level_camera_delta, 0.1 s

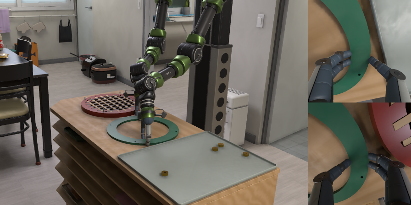R -53 670 1768, 0 100 1, -14 -1 99, 39, tips 0 -29 145, 12 27 146, -12 26 146. L -12 670 1476, 0 100 1, 15 1 -99, 39, tips 0 29 145, 12 -26 146, -12 -27 146. Base. Camera 1527, 1 32 95, 100 -3 0

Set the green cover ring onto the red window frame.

R500485500500500500485t500512497i500490498m500488497 L500484501500500500485t500485496i500513497m500510498 B500500500
